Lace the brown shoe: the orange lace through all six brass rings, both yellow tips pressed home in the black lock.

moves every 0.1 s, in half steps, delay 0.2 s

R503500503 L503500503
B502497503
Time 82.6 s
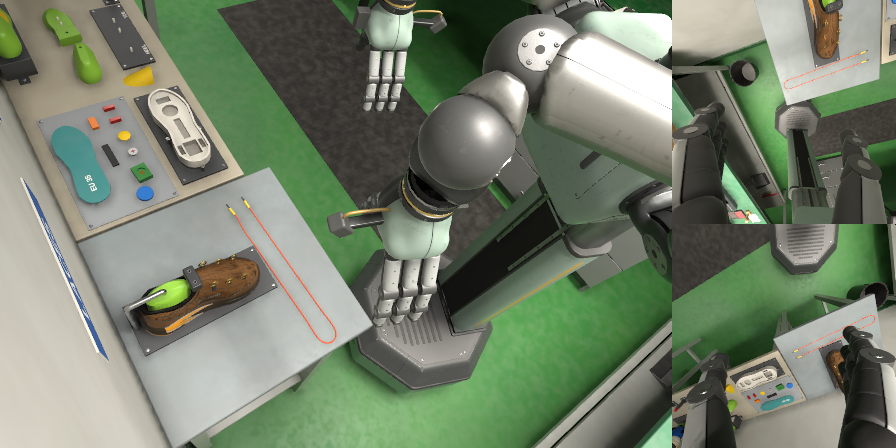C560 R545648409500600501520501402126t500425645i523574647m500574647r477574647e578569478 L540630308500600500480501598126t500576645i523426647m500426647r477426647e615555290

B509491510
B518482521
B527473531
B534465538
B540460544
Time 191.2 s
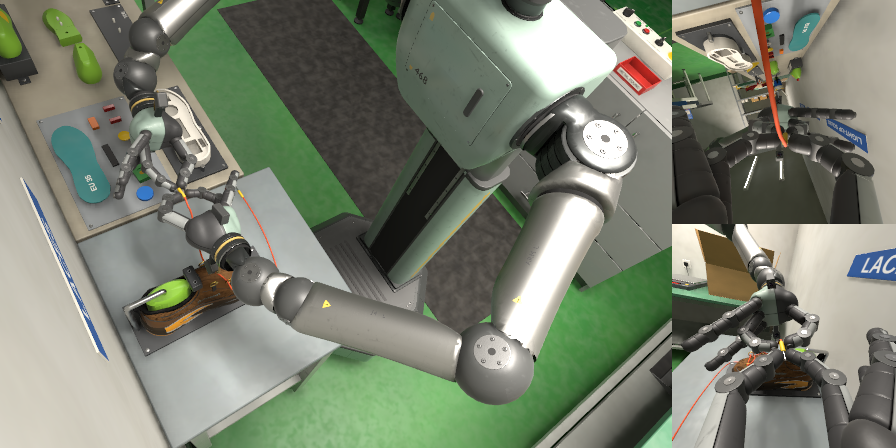C560 R464687364545511411416472454000t500491645i523593637m500509647r477593637e483653489 L467688360439522576422468446005t500512628i523397629m500490630r477398630e577638280

Lt500501500m500501499
Lt500499498i500503502m500504497r500502502
Li500506505r500505505
Lt500497498i500507505m500505497r500507506
Li500506505m500504498r500507505
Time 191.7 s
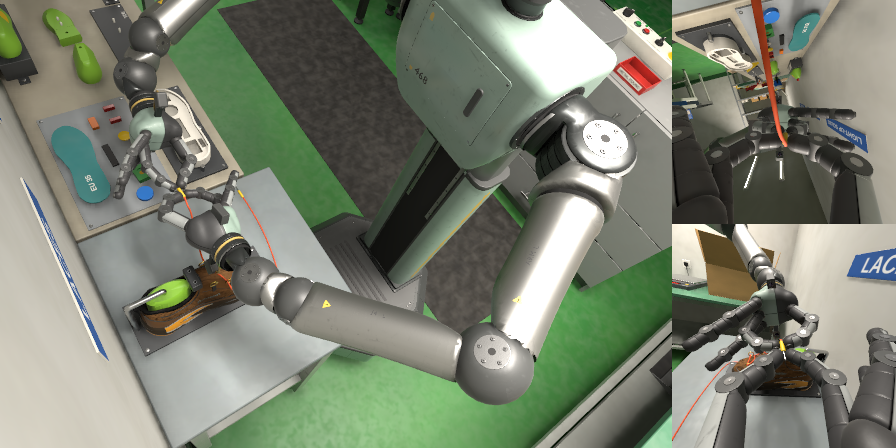C560 R464687364545511411416472454000t500491645i523593637m500509647r477593637e483653489 L467688360439522576422468446002t500512628i523400632m500492630r477399631e577638280

Li500506505r500506504
Li500507505r500504503
Lr500506504
Rt500502499 Li500502502r500506504
Rt500501500m500499500 Li500503502r500504503
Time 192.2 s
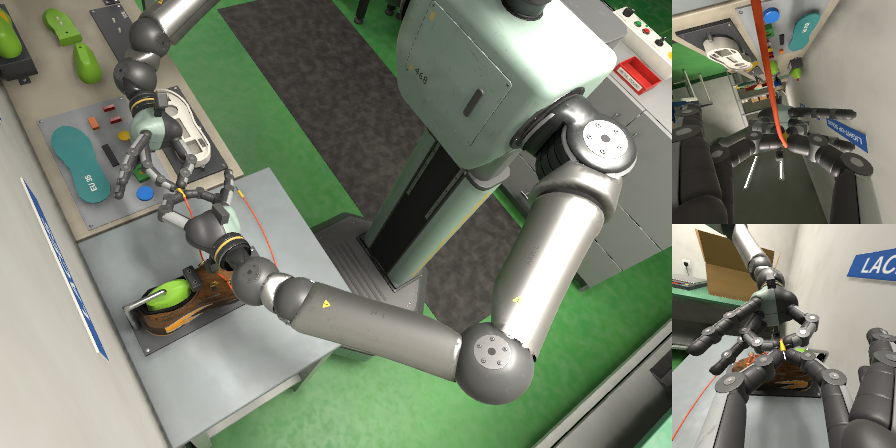C560 R464687364545511411416472454000t500491645i523593637m500509647r477593637e483653489 L467688360439522576422468446002t500512628i523410639m500492630r477408637e577638280

Rt500499500m500501500 Lr500503502
Li500501501
Rt500499500m500501500 Li500501500r500500499
Rt500498500m500501500
Rt500496500m500503500 Li500498499r500501500
Rt500495500i500503498m500505499r500503498 Li500501501r500503502
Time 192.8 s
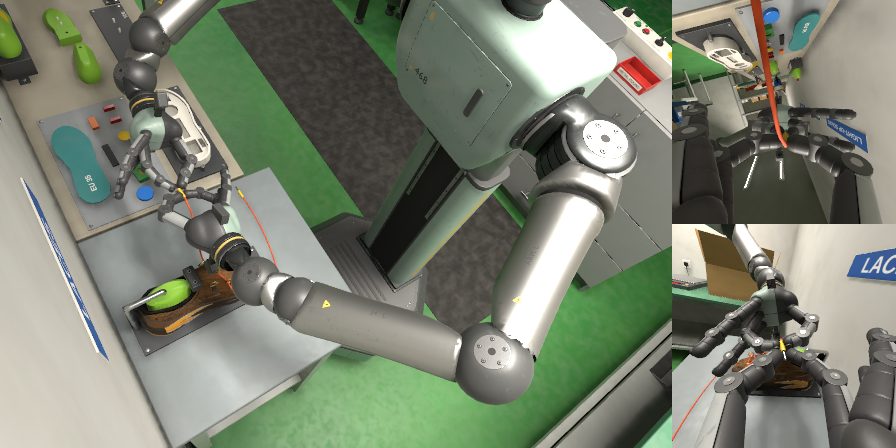C560 R464687364545511411416472454003t500490645i523593637m500510647r477593637e483653489 L467688360439522576422468446002t500512628i523412641m500492630r477413641e577638280

Rt500495500i500506495m500504499r500506495
Ri500507495r500507495 Li500498498r500502501
Ri500506495m500501500r500506495
Ri500504497r500504497
Ri500503498r500503498
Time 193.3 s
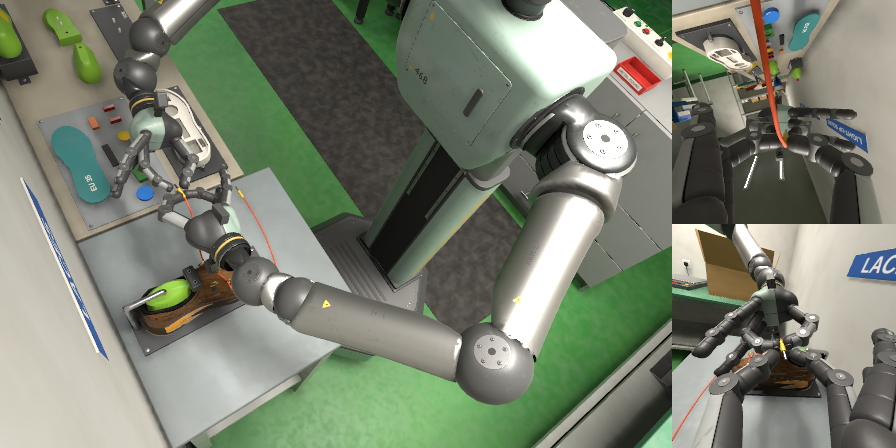C560 R464687364545511411416472454012t500485645i523599632m500515647r477599632e483653489 L467688360439522576422468446002t500512628i523414642m500492630r477416642e577638280

hold
R503498501i500501499r500501499
R499498504 L503498497
R496500508 L506498494499500496500
R491504510501504496500i500503497r500503497 L509496484490498489500
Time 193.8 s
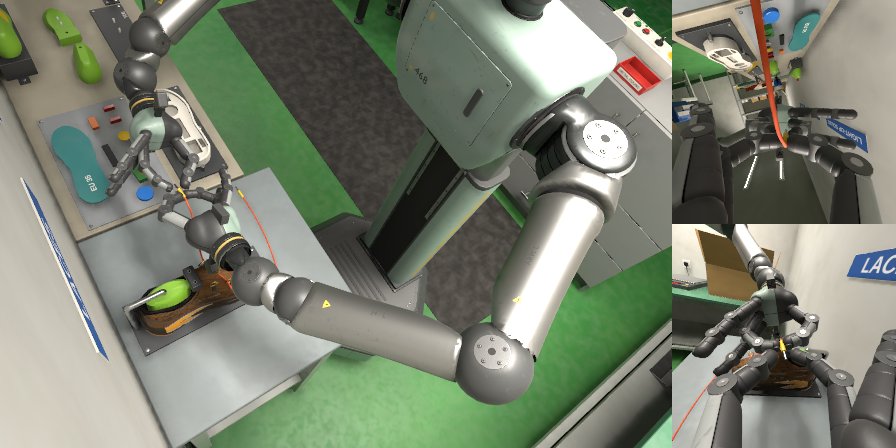C560 R464687365545511411416472454013t500484645i523602630m500515647r477602630e483653489 L467688360439522576422468446002t500512628i523413641m500492630r477416642e578638280

R484512508501508491500i500504496r500504496 L513494475478496478500
R481522500502514487500i500504496r500504496 L512494466466492467500
R485530488501518485500 L511494465457492460500e475390513
R501532478501518485500 L510492461453492455500e460380530
R517530469502514489500 L509494459451490453500e449386549
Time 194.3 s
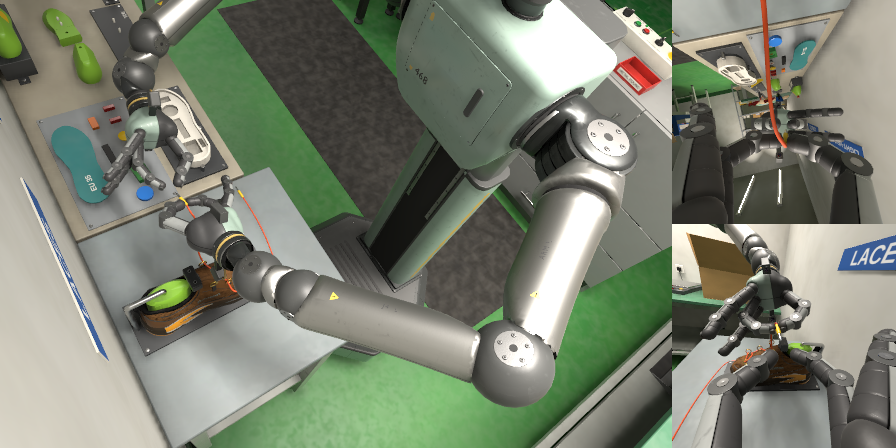C560 R459691366539509408411479460013t500484645i523599632m500515647r477599632e485657489 L469688354443547567418474449002t500512628i523413641m500492630r477416642e576620279

R528530465501510491500 L510498461451490453500e438400567
R530528465501508491500 L511498463451490453500e429412585
R532526464501508491500 L510496461451490453500e421422605
R529524467502510493500 L509498463452490453500e418442620
R525522475501508496500r500504496 L507506466456492456500e415468630
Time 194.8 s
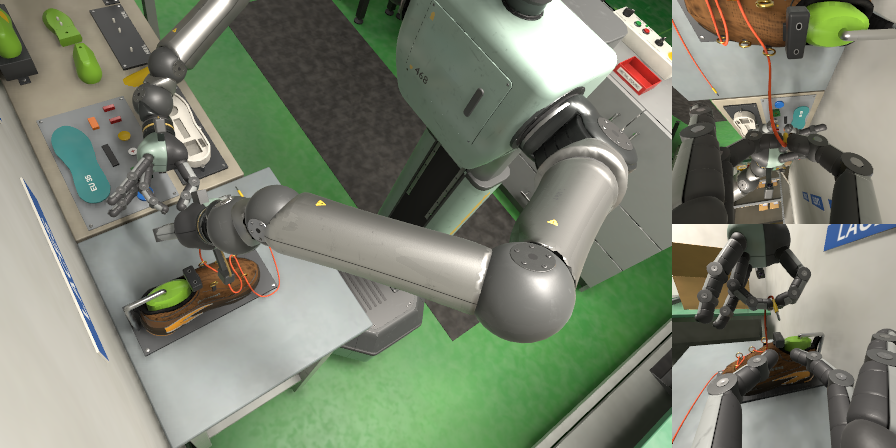C560 R464699357529507405405489470013t500484645i523599633m500515647r477599633e488665486 L472688342468589532414487450002t500512628i523413641m500492630r477416642e561594297

R516512484499504498500i500504496 L507516470459492459500
R509506490501502497500 L504528473463492466500
L501538478470494472500e435556606
Rr500504496 L501540485479496482500e450568576
Ri500504496 L504534492488498489500e467562547
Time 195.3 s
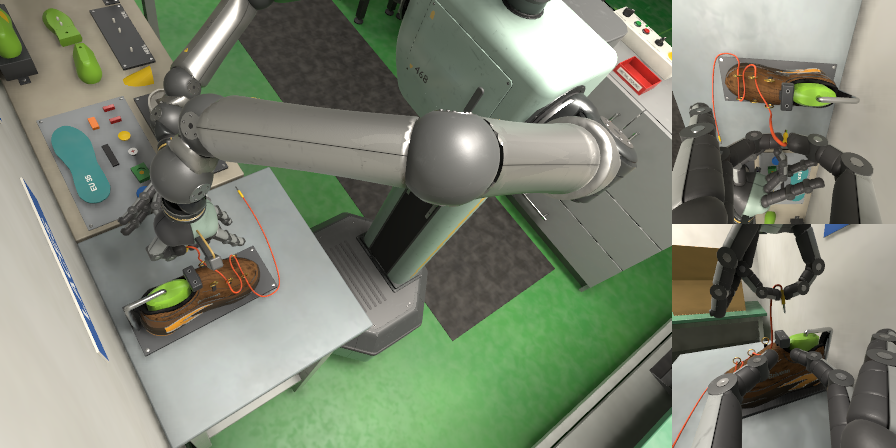C560 R468704352525506403404493475013t500484645i523599633m500515647r477598633e490669485 L473693332502600494416498446002t500512628i523413641m500492630r477416642e542595328

L505524496494500494500e482540529
R504496499 L506514498
Rr500504496 L504504501500500500500
Ri500504496
hold
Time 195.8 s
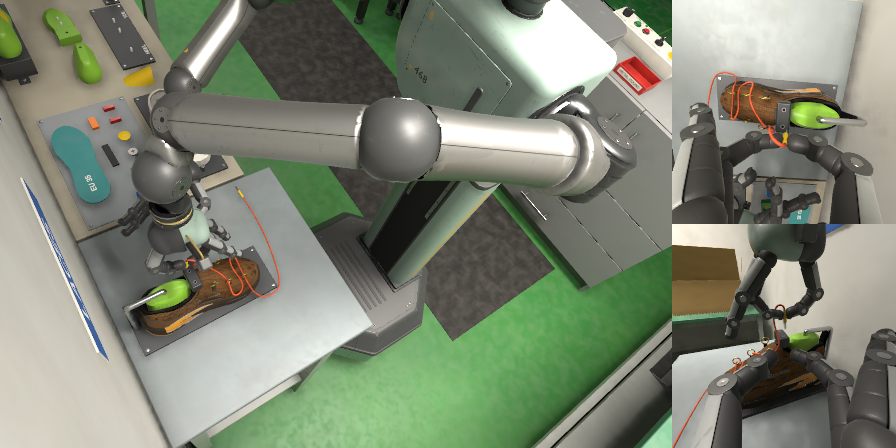C560 R468703352525506403404493475013t500484645i523598633m500515647r477598633e490669485 L473700330510598486416501445002t500512628i523413641m500492630r477416642e538603334

hold
Rr500504496
Ri500504496
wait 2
Rr500504496
Ri500504496
L506498498
hold
Rr500504496
Ri500504496
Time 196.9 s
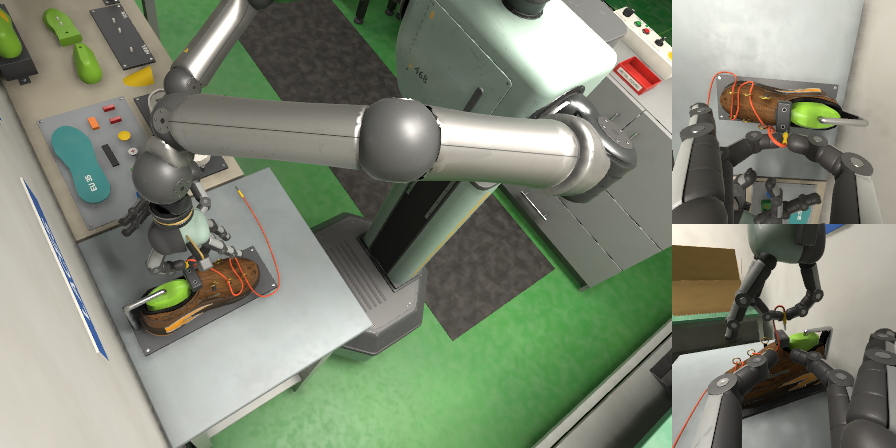C560 R468704352525506403404493474013t500484645i523597634m500515647r477597634e490669485 L473700330510599486416501445002t500512628i523413641m500492630r477416642e539602334

hold
L504500501
Rr500504497 L506502500504500499500
Ri500504497 L507506502509500495500
L506506500509500495500
Rr500504496 L506506500507500496500
Ri500504496 L506504498
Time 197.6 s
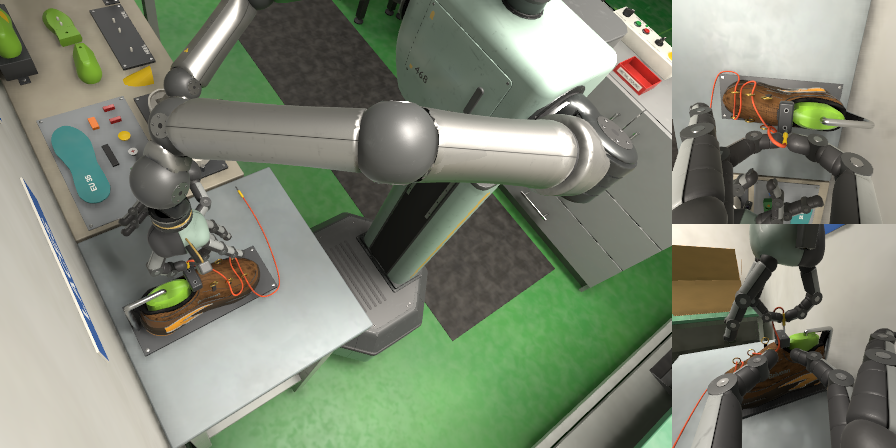C560 R468704352525506403404493475013t500484645i523598633m500515647r477599632e490669485 L474701330513599491416506446002t500512628i523413641m500492630r477416642e538604334

Rr500504497 L506506500
Ri500504497 L506506500
L504506501
L504506499
L504506501
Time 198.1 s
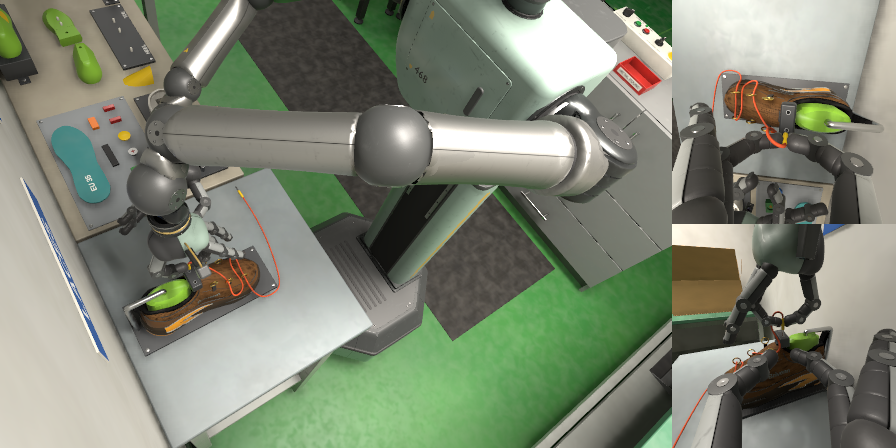C560 R468703352525506403404493474013t500484645i523601631m500515647r477602629e490669485 L474703330514599492417507445002t500512628i523413641m500492630r477416642e537606334

hold
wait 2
Lt500493497i500493495m500511494r500498499
Lt500487493m500520486
Lt500483488i500495497m500527478r500501500
Lt500483488i500498499r500504502
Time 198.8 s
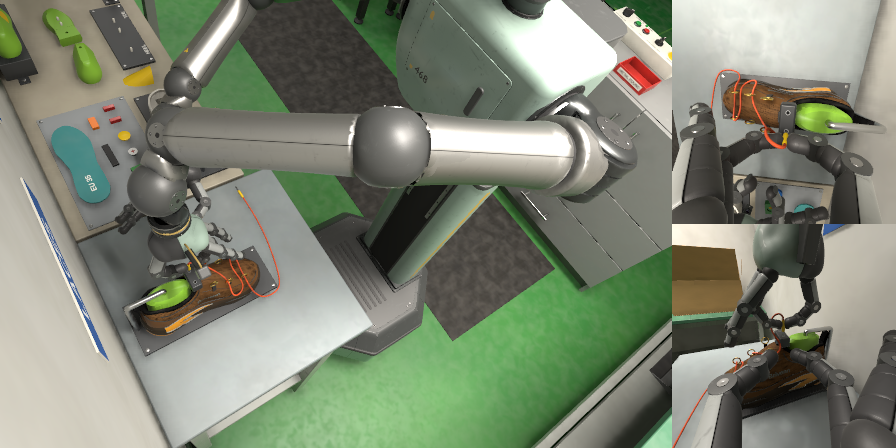C560 R468704352525506403404493474013t500484645i523603629m500515647r477603629e490669485 L474704330514599492417507445001t500511628i523412640m500493630r477415641e537607334

L506504500t500483488i500501500r500506503
L506508500
L506512498r500504502
L506514498
L506514500
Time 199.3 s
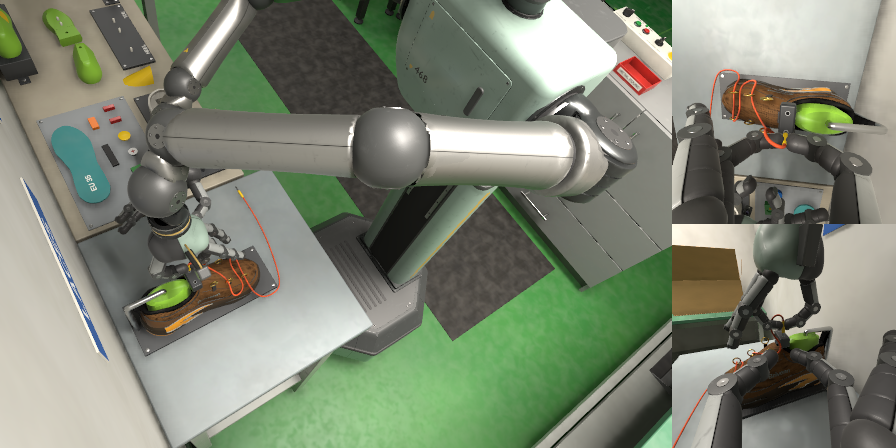C560 R468703352525506403404493474013t500484645i523603629m500515647r477603629e490669485 L474705330514599492417507445000t500511628i523414642m500493630r477420644e537607334

L506516500
L504518501
L506516500
L506516500
hold
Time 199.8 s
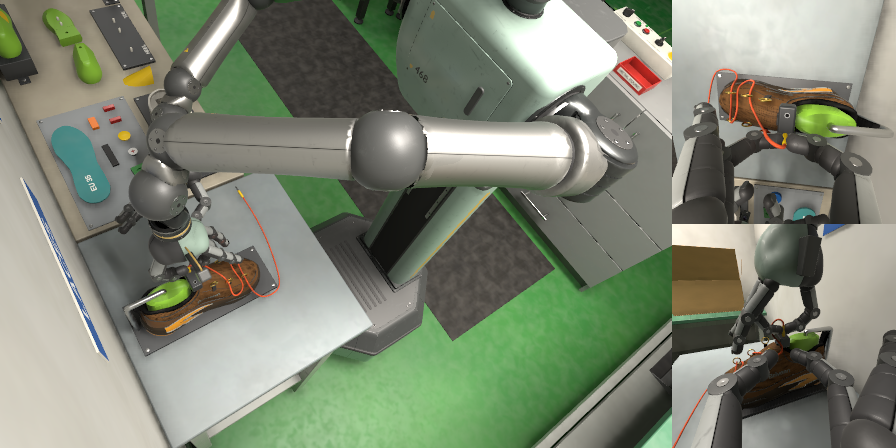C560 R468703352525506403404493474013t500484645i523603629m500515647r477603629e490669485 L474706330513599492417507445001t500511627i523416643m500492629r477421644e537609334

hold
L506516500t500485491i500496498m500524483r500502501
Lt500488494i500497498m500519488r500504502
L506512500t500492496m500514492
L506508500t500494498m500510495r500502501
L506502500t500496499i500501500m500508497
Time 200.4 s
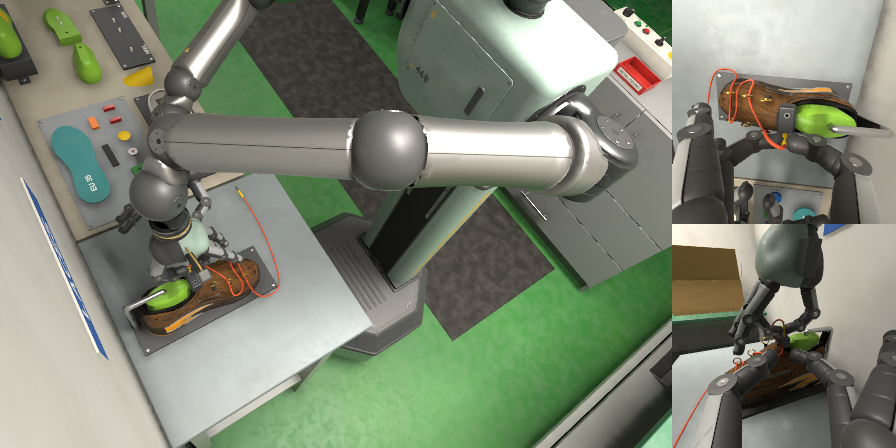C560 R468703352525506403404493474013t500484645i523603629m500515647r477603629e490669485 L474706330513599492417507445001t500511627i523414642m500492629r477424646e537609334

L506498500t500497500i500502501m500507498r500499499
L506494500m500505498r500497499
L506492500t500498499i500502501r500495498
Lt500498499i500500499m500504498r500493497
Li500498498r500492496
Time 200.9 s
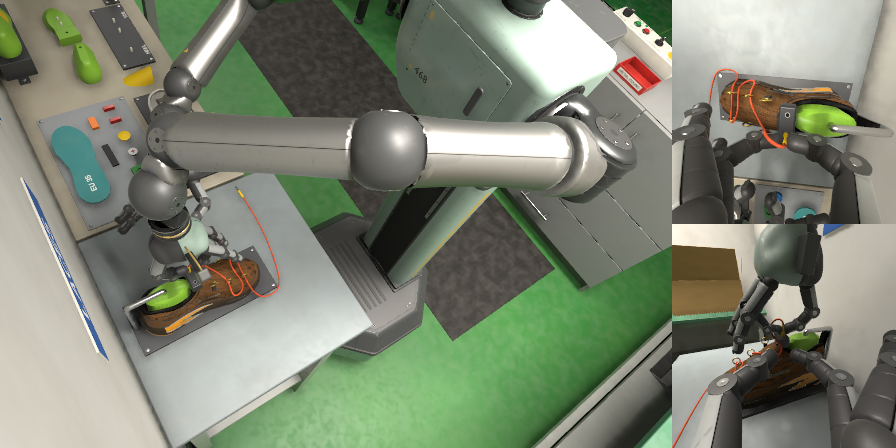C560 R468704352525506403404493474013t500484645i523603629m500515647r477603629e490669485 L474706330514599492416507446001t500512629i523415642m500492630r477422645e537608334

Lt500498499i500496497m500503498r500492496
Li500495497r500493496
Li500495497r500494496
Li500495497m500503499r500495497
Lt500498499r500496497
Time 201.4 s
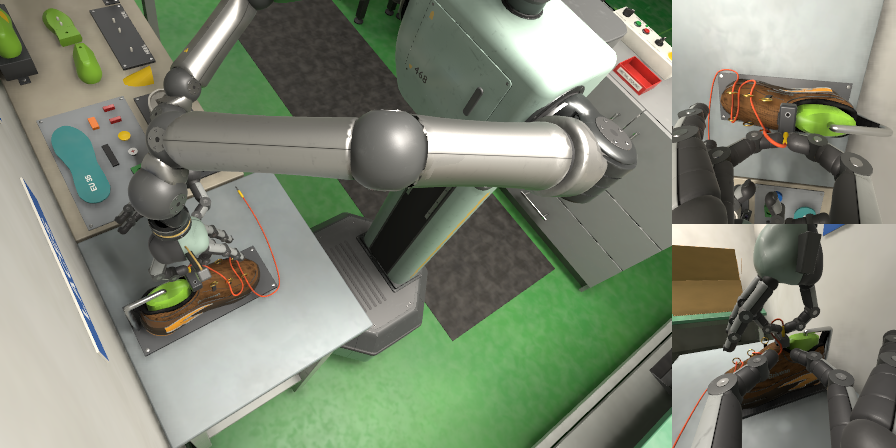C560 R468703352525506403404493474013t500484645i523603629m500515647r477603629e490668485 L474706330514599492417507445002t500512629i523411639m500492631r477412640e537608334

Lt500500499i500495497m500500499r500495497
Lt500504500i500492494m500495499r500492494
Lt500506500i500490493m500492499r500490492
Lt500506500i500492493m500492500
L504498499t500504500r500495496
hold
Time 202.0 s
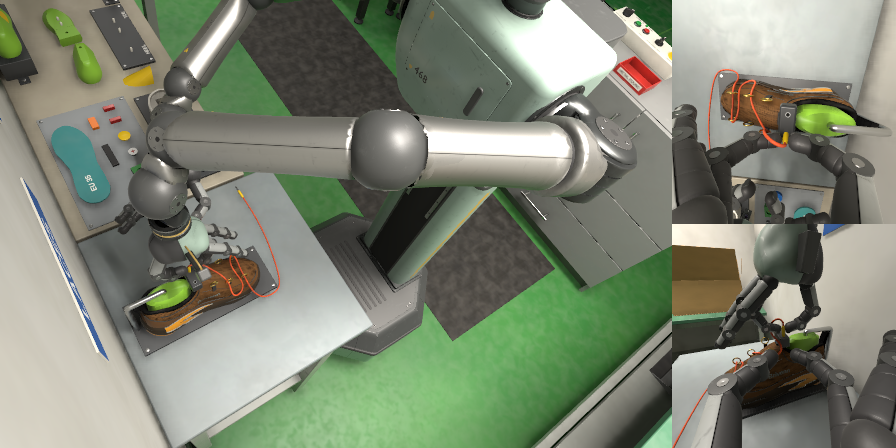C560 R468703352525506403404493474013t500484645i523603629m500515647r477603629e490668485 L474705330514599492417507445011t500516629i523401632m500487630r477401632e537608334

Lm500499500
hold
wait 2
L506494500
L506488500
L504478499
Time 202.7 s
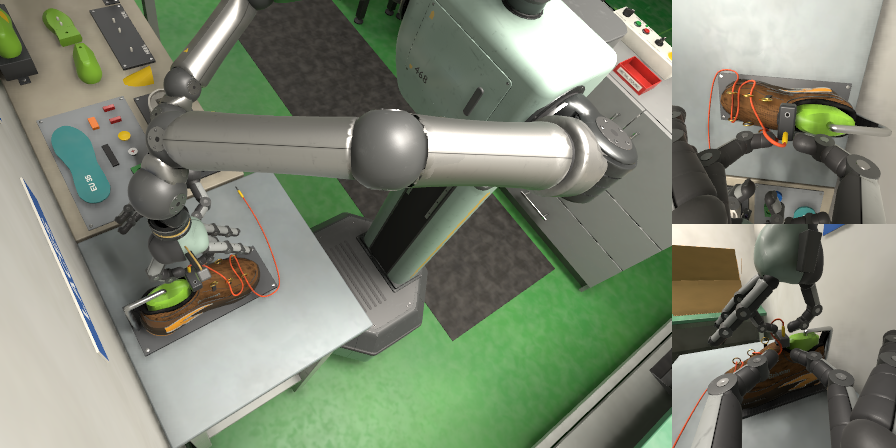C560 R468703352525506403404493474013t500484645i523603629m500515647r477603629e490669485 L474705330514599492416507445017t500519629i523398629m500483631r477397629e537608334

L506474500
L513472506501500502500
L523474518503498503500
L543482534504498505500
L561490549505498509500
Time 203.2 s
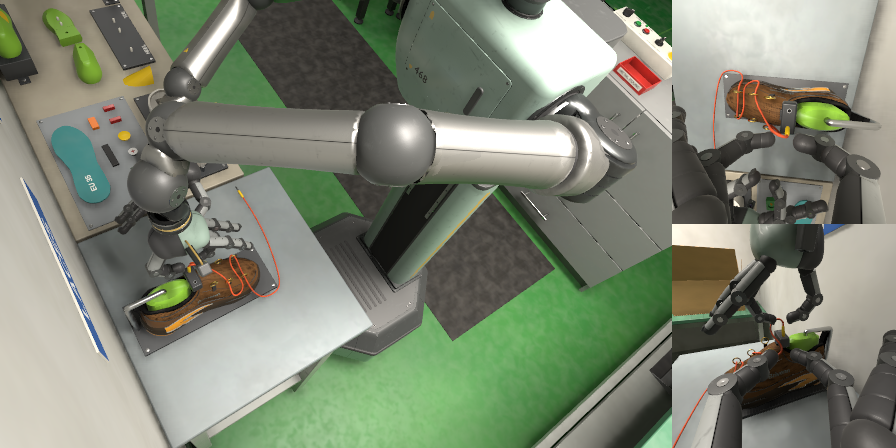C560 R468704352525506403404493474013t500484645i523603629m500515647r477603629e490669485 L475699331513599492417507445017t500519629i523398629m500483631r477397629e539602331

L572494562506498511500
L574496568508500510500
L575500574508500510500
L568502572508498510500
L551512576510498509500
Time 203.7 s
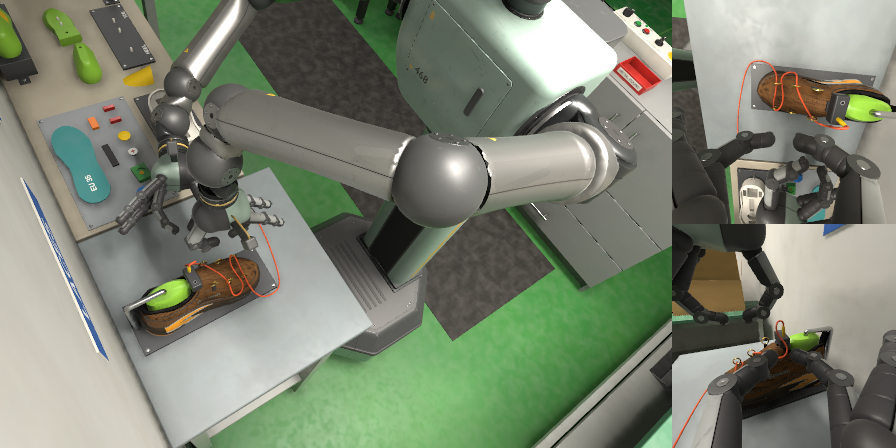C560 R468703352525506403404493474013t500484645i523603629m500515647r477603629e490669485 L492698347504600498417502445017t500519629i523398629m500483631r477397629e549596313

L529526581509498508500
L507538589511500507500
L491546592511500507500
L485548594511498507500
L486548591511498507500
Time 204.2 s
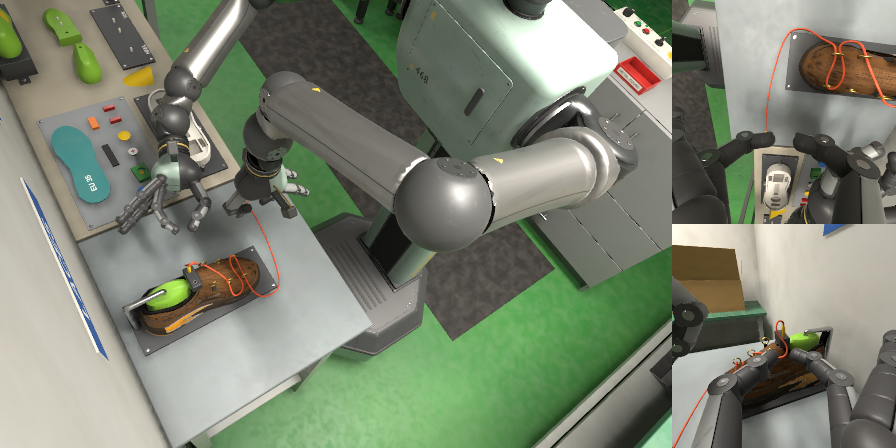C560 R468704352525506403404493475013t500484645i523603629m500515647r477603629e490669485 L499704369496600506417500443017t500519629i523398629m500483631r477397629e545603315

L487546580511500507500
L489544561508500506500
L491546537
L493544517e490526520
L496544508501500502500
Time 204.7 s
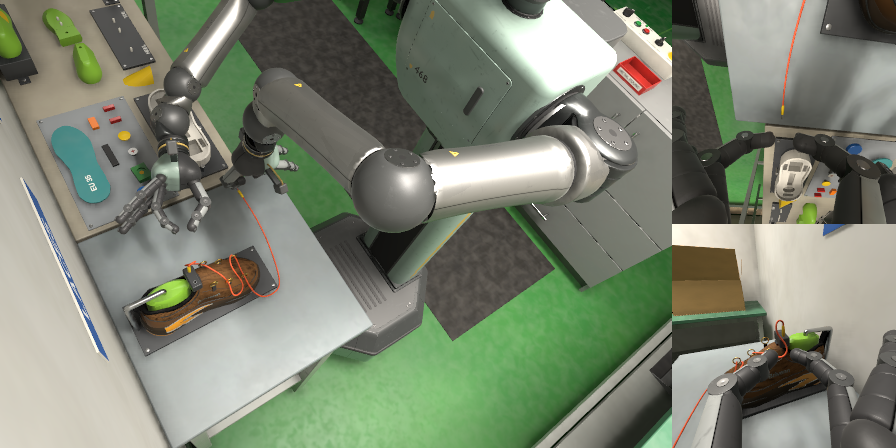C560 R468703352525506403404493474013t500484645i523603629m500515647r477603629e490669485 L495718391491599514418500443017t500519629i523398629m500483631r477397629e539616325

L497542503
L499540503
L499538503
L498530501
L500518500
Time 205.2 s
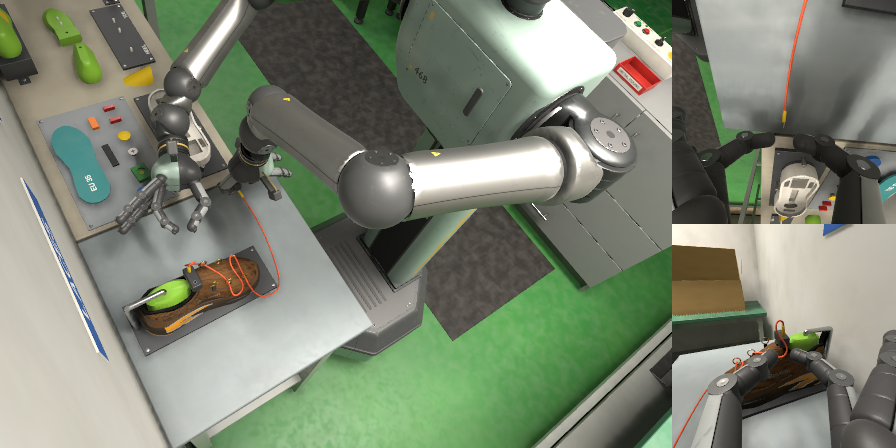C560 R468703352525506403404493474013t500484645i523603629m500515647r477603629e490669485 L493730393490599514418500442017t500519629i523398629m500483631r477397629e537623329

L502506499
L502500499
hold
hold
hold
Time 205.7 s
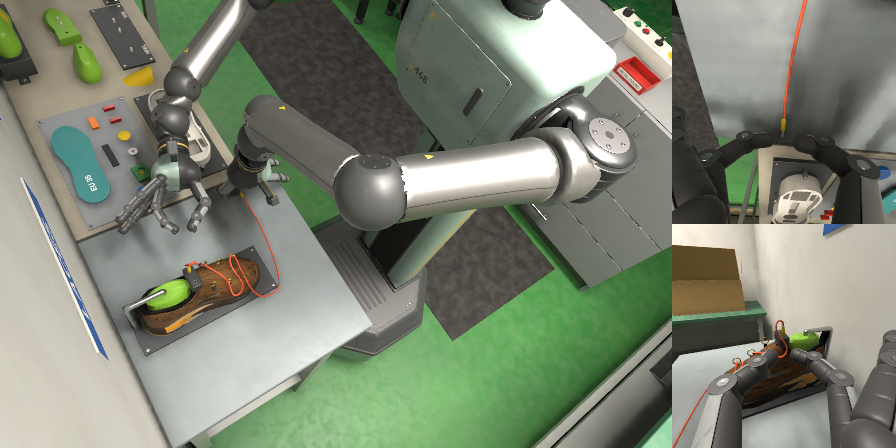C560 R468704352525506403404493474013t500484645i523603629m500515647r477603629e489669485 L492733393490599514418500442017t500519629i523398629m500483631r477397629e537625330

L504508501
L504518501
L503524501
L503528501501498502500
L503524501
L502516499
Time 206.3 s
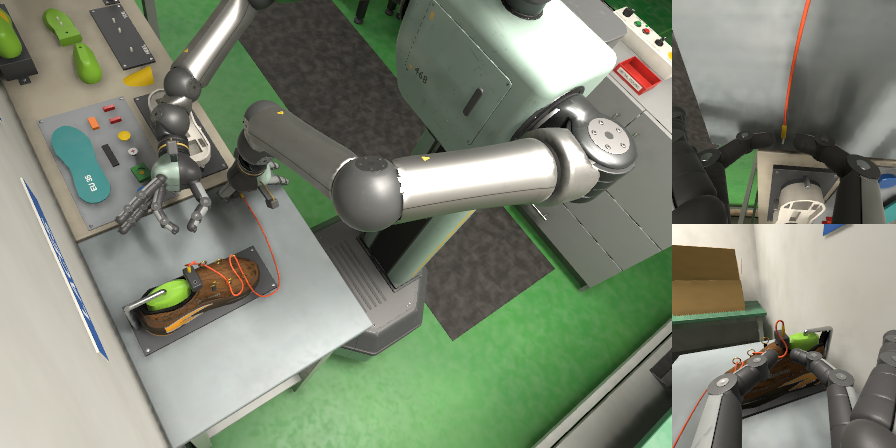C560 R468704352525506403404493475013t500484645i523603629m500515647r477603629e490669485 L493739393490598514419500442017t500519629i523398629m500483631r477397629e537628331

L502510499e501522502
L504506499e503526497
L504504499i500501501
hold
hold
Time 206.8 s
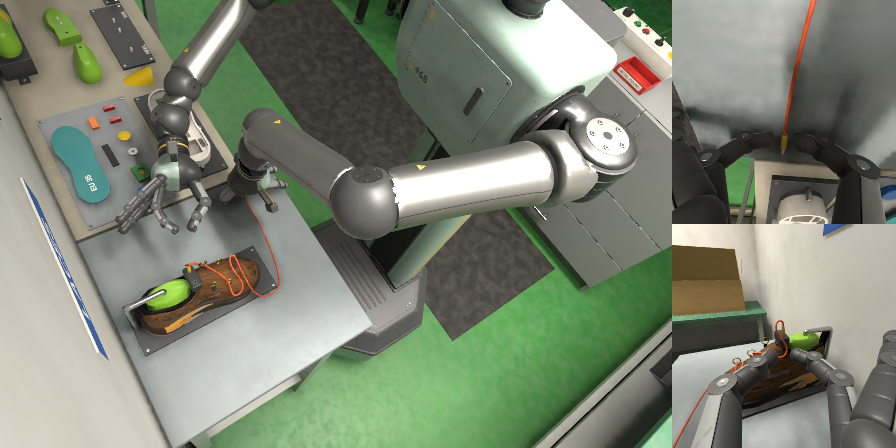C560 R468703352525506403404493475013t500484645i523603629m500515647r477603629e490668485 L493741393489598514419500442017t500518629i523397628m500483630r477397629e538633330

Lt500498501i500501501m500501501
Lt500495501m500504501
hold
Lt500496500m500505500
Lt500497500m500505500
Lt500497500m500505500
Li500501501m500504500
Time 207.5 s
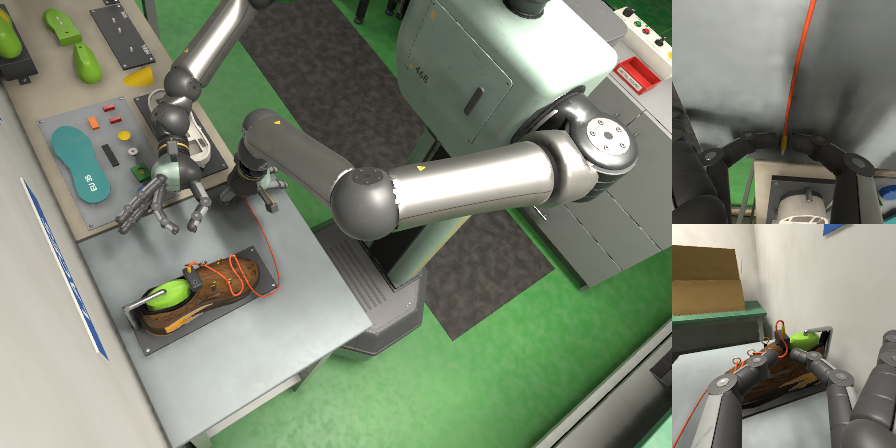C560 R468704352525506403404493474013t500484645i523603629m500515647r477603629e490669485 L493742393489598514419500442008t500514629i523397628m500488630r477397629e538633330

Lt500497500m500504500
Lt500497500m500504500
Lt500497501m500504501
Lt500500499i500502502m500502499
Lt500499498i500504504m500504497r500504503
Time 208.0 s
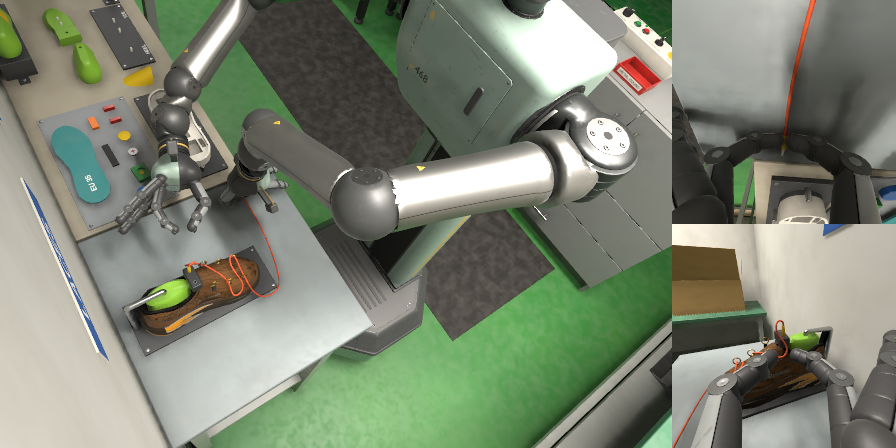C560 R468703352525506403404493474013t500484645i523603629m500515647r477603629e490669485 L493741393489598514419500442001t500511629i523396628m500493630r477397629e538633330

L502502499t500499498i500506505r500506505
Lt500497499m500505498r500507506
Li500506505r500506505
Li500506505r500506505
Lr500504503
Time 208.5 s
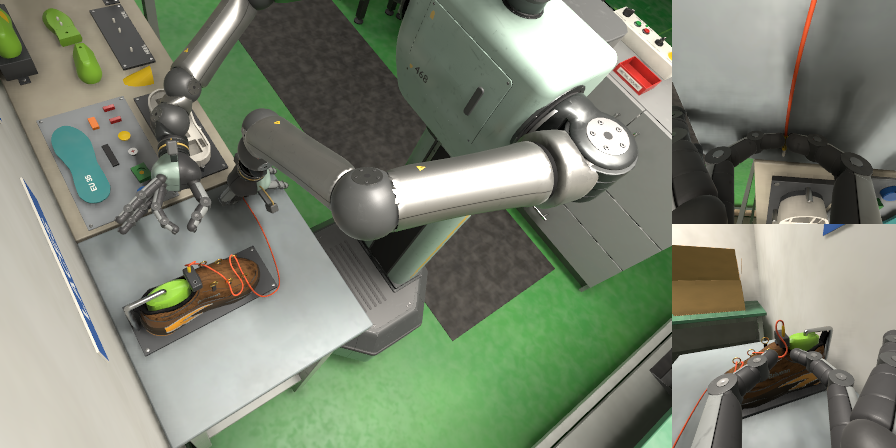C560 R468704352525506403404493475013t500484645i523603629m500515647r477603629e490669485 L493742393490598514419500442000t500511628i523398629m500493630r477403634e538633330

hold
L501498497
L501492497
L503484495i500506505
L506474492i500506505m500505497
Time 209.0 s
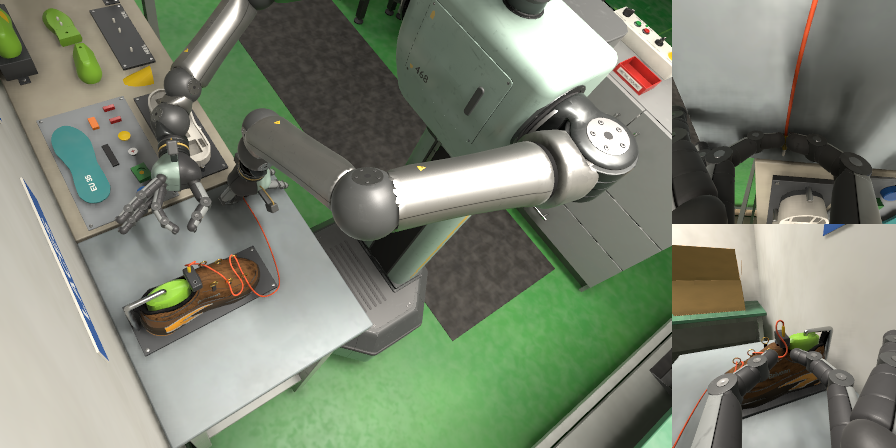C560 R468704352525506403404493475013t500484645i523603629m500515647r477603629e490669485 L493741393490598515419500442000t500511629i523399630m500493631r477407637e538633330

L518456477498500501500t500498499i500506505m500503498r500498498
L530438458496500501500i500507505r500496497
L542426442496500501500
L547420433496500501500i500503502r500495496
L549416431496500501500
